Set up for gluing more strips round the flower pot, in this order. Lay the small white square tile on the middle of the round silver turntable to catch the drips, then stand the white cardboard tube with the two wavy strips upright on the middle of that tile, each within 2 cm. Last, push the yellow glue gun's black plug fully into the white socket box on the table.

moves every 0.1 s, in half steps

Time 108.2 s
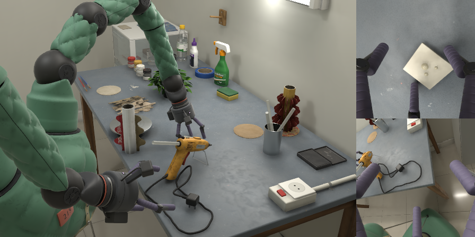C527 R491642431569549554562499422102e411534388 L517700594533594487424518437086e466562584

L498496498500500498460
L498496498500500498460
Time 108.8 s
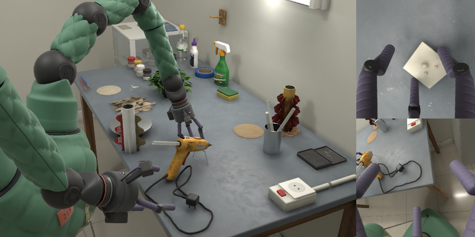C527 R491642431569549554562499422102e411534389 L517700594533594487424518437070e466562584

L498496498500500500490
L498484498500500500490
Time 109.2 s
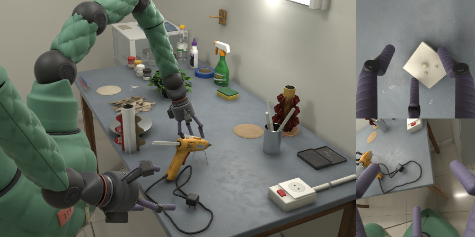C527 R491642432569549554563499422102e411534389 L517697594533594487424518437069e466561584

R496496498 L498430498
L498430498
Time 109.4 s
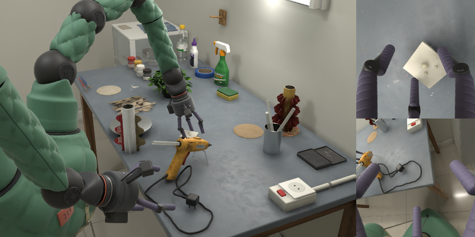C527 R491642431569549554562499422102e411534389 L517691594533594487424518437069e465556583

L498442498
L498464498
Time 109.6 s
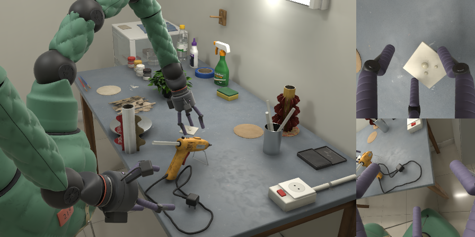C527 R491642431569548554562499422102e411534389 L517686594533594487424518437069e463552581

L498480498
hold
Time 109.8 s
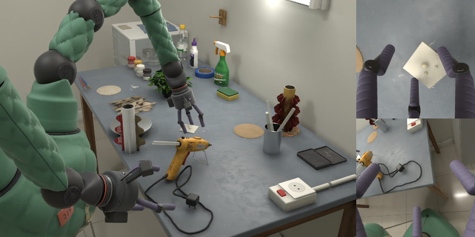C527 R491642432569549554562499422102e411534389 L517685594533594487424518437069e463551581

hold
hold
L485496506500494500500
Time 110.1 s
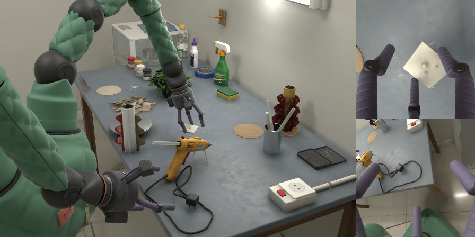C527 R491642432569549554563499422102e411534389 L517685594533594487424518437069e462550581

L467496512500486500500
L444494521500474498500
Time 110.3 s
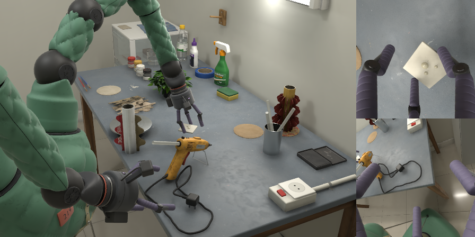C527 R491642432569549554563499422102e411534389 L515685595533594488426517435069e461550581

L425492527500466498500
L409494533500460500500
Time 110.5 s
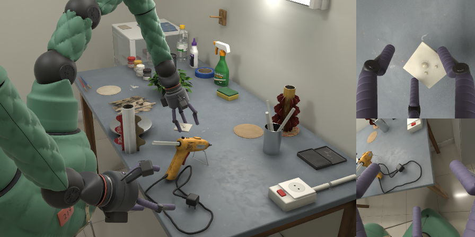C527 R491642432569549554563499422102e411534389 L511685597534593490431518430069e458549581

L402494536500456502500
L398494538500454502500
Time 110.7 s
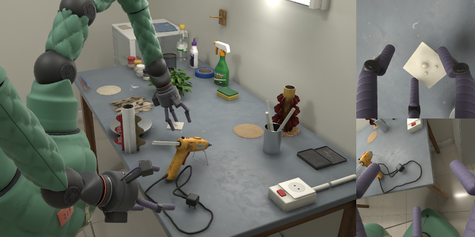C527 R491642432569549554563499422102e411534389 L501685601536593495442518420069e454547581

L396494539500452502500
L396492539502452500500
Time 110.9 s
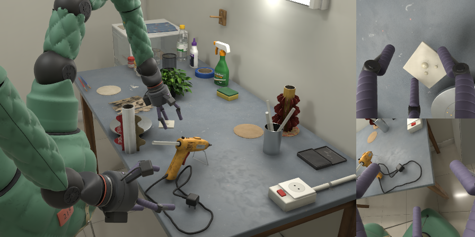C527 R491642432569549554563499422102e411534389 L493684604536593500454518413069e449546580

L396492537500452500500
L396492539500452500500
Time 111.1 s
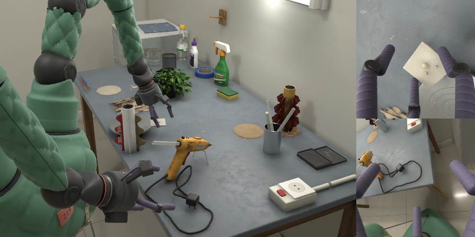C527 R491642432569549554563499422102e411534389 L484684607535593505467518407069e444545579

L396494539500452502500
L398494538500454502500
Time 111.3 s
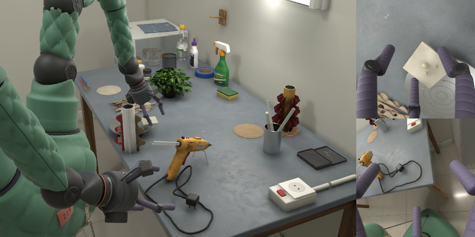C527 R491642432569549554563499422102e411534389 L477684610535593509477518404069e440545577

L402494536500456502500e465496496
L415498530500460500500e469496498
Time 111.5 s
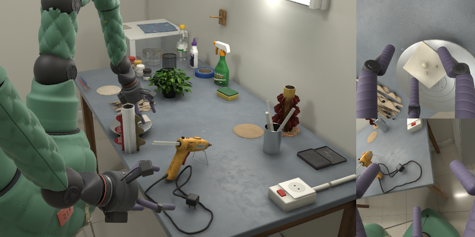C527 R491642432569549554563499422102e411534389 L469683613533593514490518402069e436544577

L432504524502466500500e478504499
L454514516502478502500e486516500
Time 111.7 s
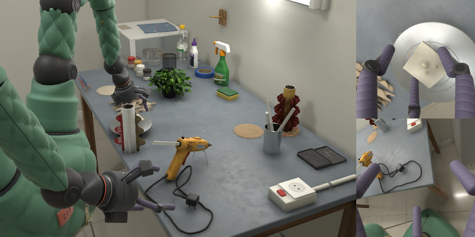C527 R491642432569549554563499422102e411534389 L462683616531593517502517402069e434545577

L469522510500488502500
L485524506
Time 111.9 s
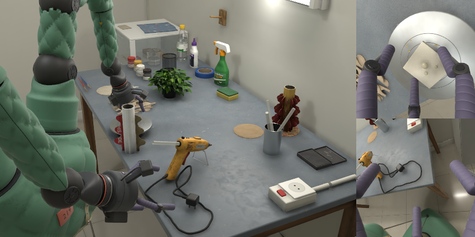C527 R491642432569549554563499422102e411534389 L457686617529594520509518402069e433546577

L492524501500498500500
L496516500
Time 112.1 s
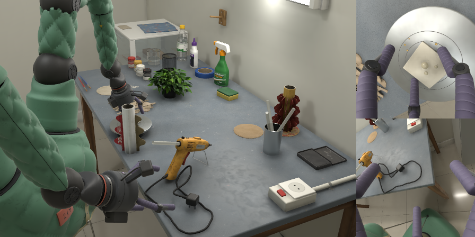C527 R491642432569549554563499422102e412534388 L457688618529594520509518402069e433548578

L496508498500500500516
hold
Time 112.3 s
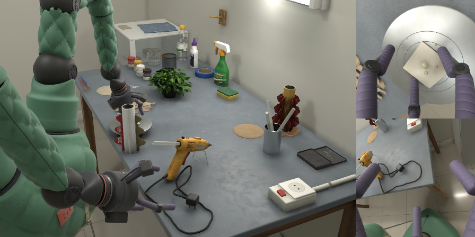C527 R491642432569549554563499422102e412534388 L457689618529594520509518402069e433550578

hold
hold
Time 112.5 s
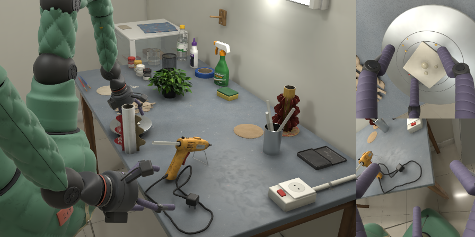C527 R491642432569549554562499422102e412534388 L457690618529594520509518402069e433550578

hold
hold
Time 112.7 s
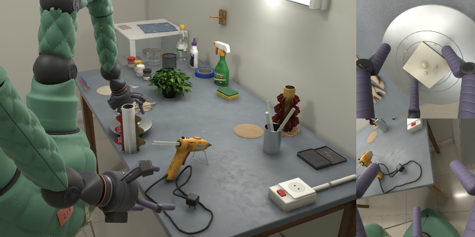C527 R491642432569549554562499422102e412534388 L457690618529594520509518402086e433550579

hold
hold
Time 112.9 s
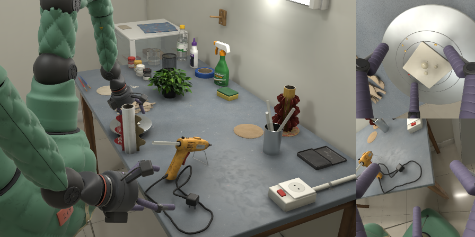C527 R491642432569549554562499422102e412534388 L457690618529594520509518402086e433550579

L496476497502496500500
L491456493502490498500
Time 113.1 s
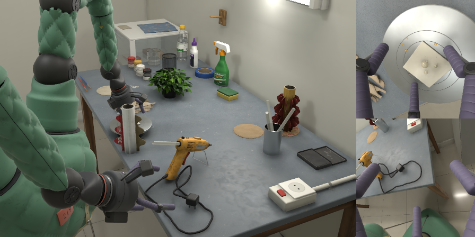C527 R491642432569549554562499422102e412534388 L456689618529594520510518402086e433549578

L488428487500480498500
L488412481500472500500
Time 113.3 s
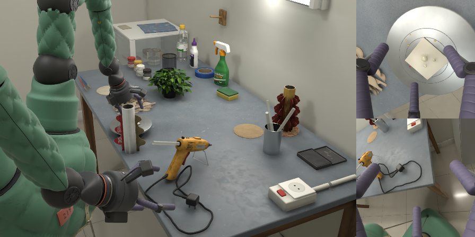C527 R491642432569549554562499422102e412534388 L455682617528593522517518403086e432545575

L493404477500464500500
L497402474500458500500
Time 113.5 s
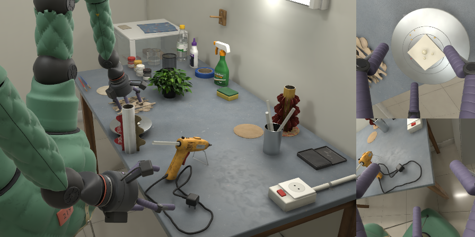C527 R491642432569549554562499422102e412534388 L455674615525593525527518406086e432537569

L499404472500454498500
L497404472500454498500
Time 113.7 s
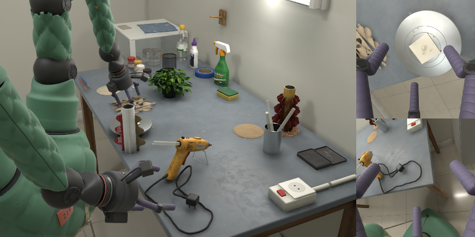C527 R491642432569549554562499422102e412534388 L455666612522593529540518410086e431531563

L496408470500454500500
L496412468500454500500
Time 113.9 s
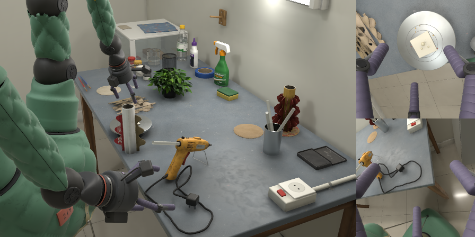C527 R491642432569549554562499422102e412534388 L455658610518593532552519417086e429524556

L498420468500454500500
L498426466500456500500
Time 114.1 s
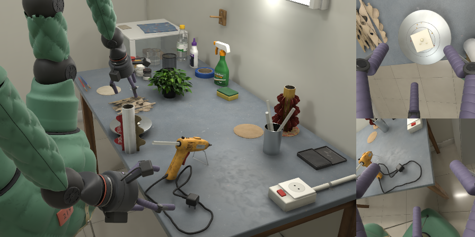C527 R491642431569549554562499422102e412534389 L455651607513593534563519425086e427519550

L499428456498460500500
L499432442498464500500
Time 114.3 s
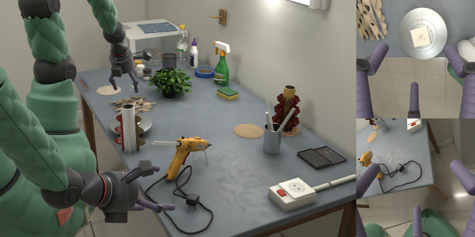C527 R491642431569549554562499422102e412534389 L455645603509593535572519433086e424516544

L500448415498470498500
L501472391500476500500
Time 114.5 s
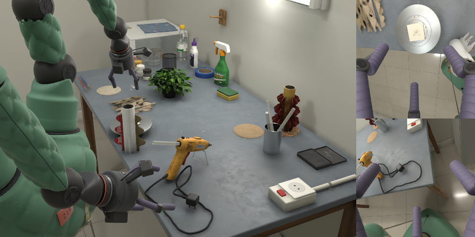C527 R491642432569549554562499422102e412534389 L455641596506593536577518439086e419513538

L502496379500484500500
L502510383
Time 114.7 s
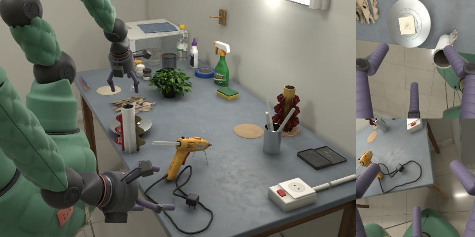C527 R491642431569549554562499422102e412534389 L455640588504593537580519443086e413514532

L501516405
L500516430
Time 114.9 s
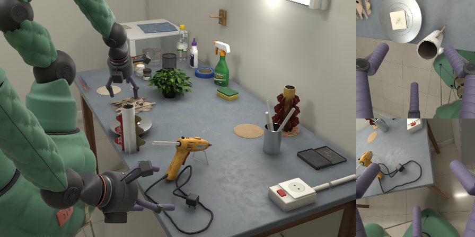C527 R491642431569548554562499422102e412534388 L455642579504593537581519444086e407516530

L501510460
hold
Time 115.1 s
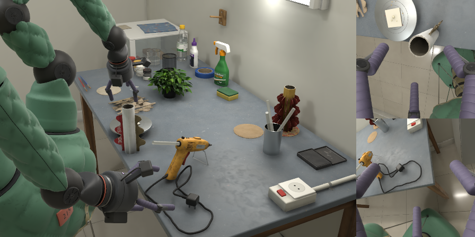C527 R491642431569548554563499422102e412534389 L456643574504593537581519444086e405517530

hold
hold
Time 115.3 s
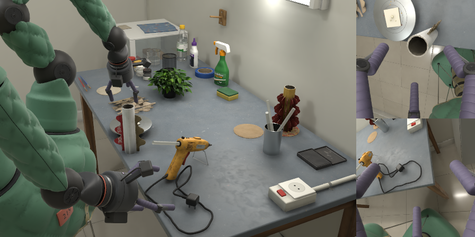C527 R491642431569548554563499422102e412534388 L456643574504593536580519444086e405517530

hold
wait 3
L498500502
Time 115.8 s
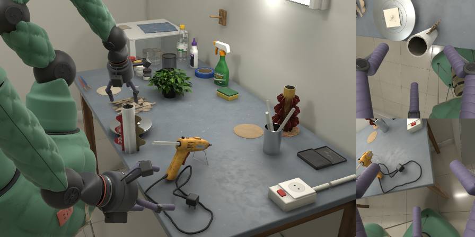C527 R491642431569548554562499422102e412534388 L456643574504593536580518444086e405517530

hold
hold
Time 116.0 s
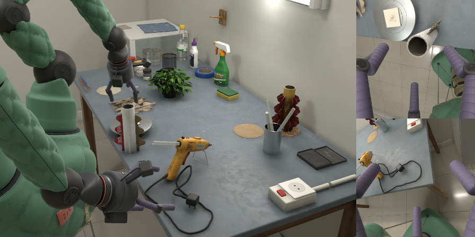C527 R491642431569548554562499422102e412534388 L456644574504593536580518443086e405517530

hold
L500510502
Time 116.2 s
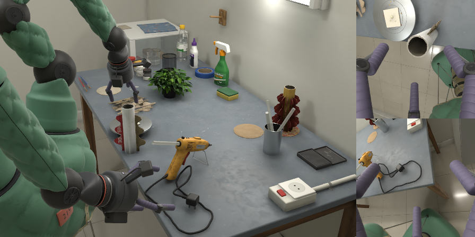C527 R491642431569548554562499422102e412534388 L456644574504593536580518443086e405517530

L501524506500498500500
L503540510
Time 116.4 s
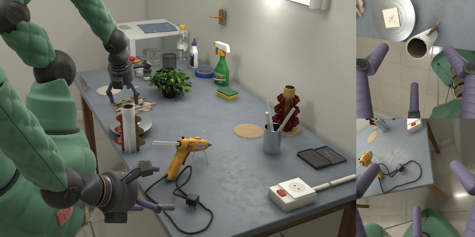C527 R491642431569548554562499422102e412534388 L456646574504593536581519444086e407518531

L503548512498498498500
L503548512
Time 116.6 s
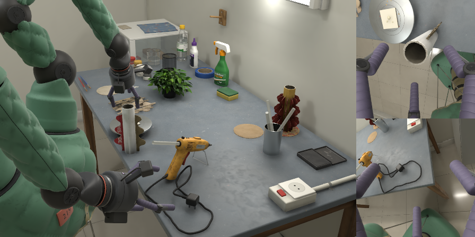C527 R491642431569548554562499422102e412534388 L457651576504593536581518444086e410520533

L502544514
L499536512
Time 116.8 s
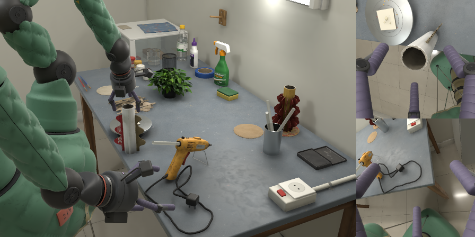C527 R491642431569548554562499422102e412534388 L457655577504594535581518444086e414522535

L499530512
L499518508
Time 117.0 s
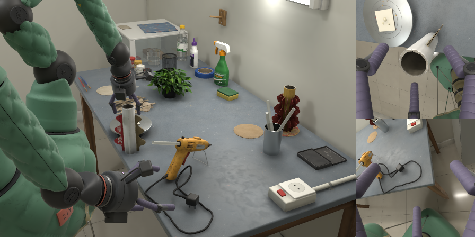C527 R491642431569548554562499422102e412534388 L457658578504594535581518444086e416524536

hold
hold
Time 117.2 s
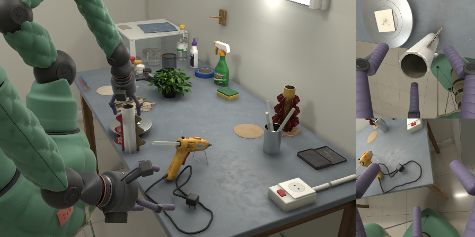C527 R491642431569548554562499422102e412534388 L457658578504593535581517444086e416525536

hold
L498498500500500500460
L498498500500500500460
L498498500500500500460
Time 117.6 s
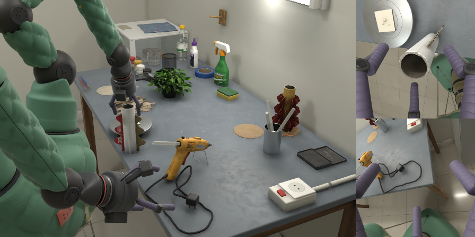C527 R491642431569548554562499422102e412534388 L457658578504593535581518444086e416525536

hold
hold
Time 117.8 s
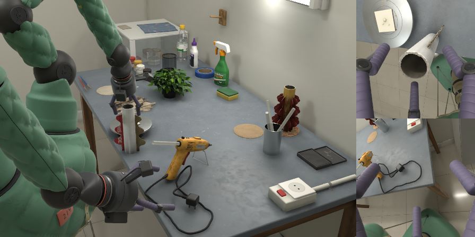C527 R491642431569548554562499422102e412534388 L457658578504593535581518444077e416525536

L498498500500500500464
hold
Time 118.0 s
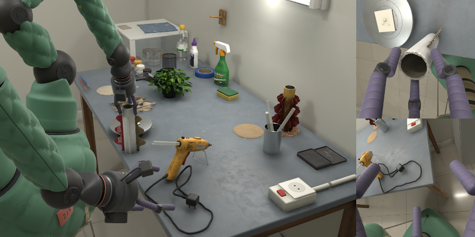C527 R491642431569548554562499422102e412534388 L457658578504593535581518444051e416525536

hold
hold
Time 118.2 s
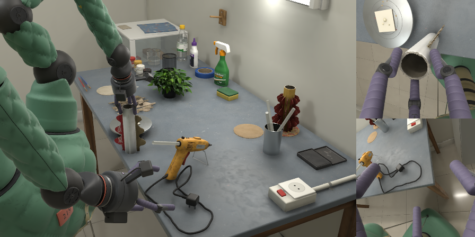C527 R491642431569548554562499422102e412534388 L457658578504593536581518444047e416525536

hold
L498496500
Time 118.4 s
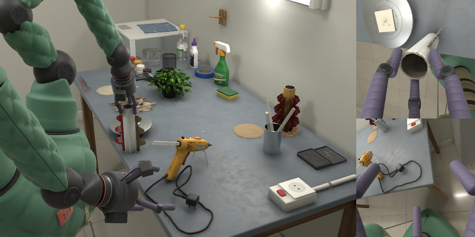C527 R491642431569548554562499422102e412534388 L457658578504593535581518444046e416525536

L498482500
L498462500
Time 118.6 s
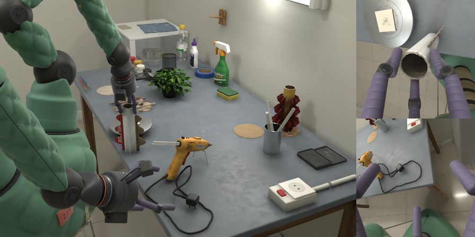C527 R491642431569548554562499422102e412534388 L457657578504593535581518444046e416525536

L498436500
L498420500e459456479
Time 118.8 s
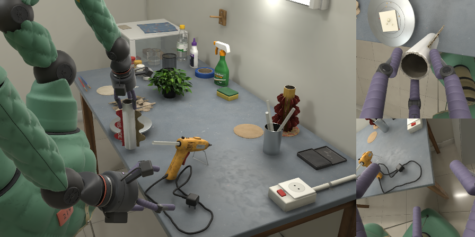C527 R491642431569548554562499422102e412534388 L457651578504593536581518444046e414522535

L498422500
L498434500
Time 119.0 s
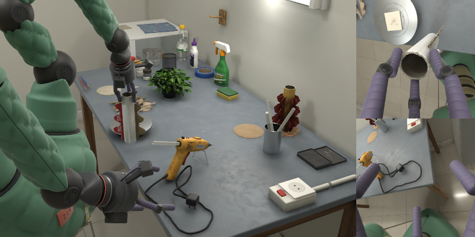C527 R491642431569548554562499422102e411534389 L457645578504593536581518444046e410518532

L498458500
hold
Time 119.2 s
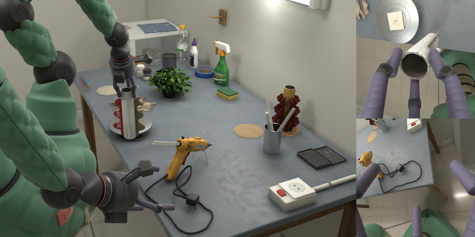C527 R491642431569548554563499422102e411534389 L457641578504593536581518444046e407516531

L498492500
hold
hold
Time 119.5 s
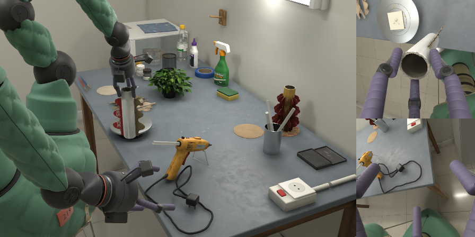C527 R491642431569548554563499422102e411534389 L457641578504593535581518444046e407516531

L496496517
L494496535
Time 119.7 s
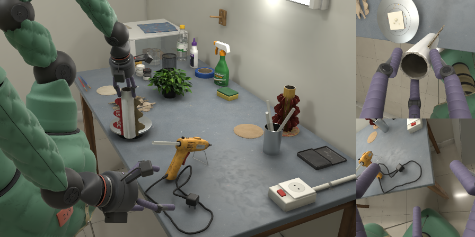C527 R491642431569548554562499422102e411534389 L457641578504593535581518444046e407515531

L491496561
L488496582
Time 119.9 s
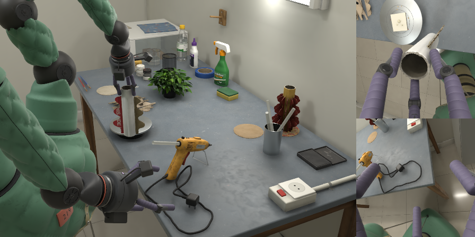C527 R491642431569548554562499422102e411534389 L457641581504594535581517444046e410515532

L486496602
L483496613
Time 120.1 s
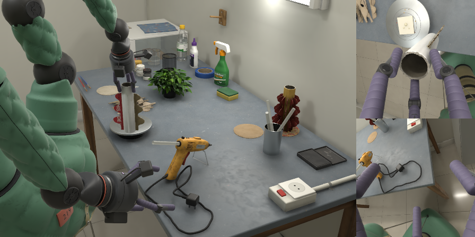C527 R491642431569548554562499422102e411534389 L456641588504594535581517444046e415514534

L484496617
L483494611
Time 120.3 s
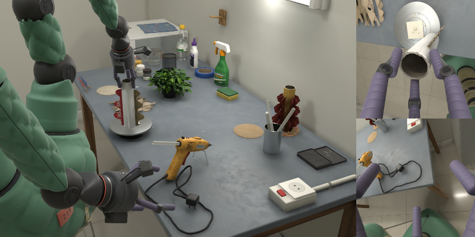C527 R491642431569548554562499422102e411534389 L455641600504594535581517444046e420513539

L485500590
L488506570
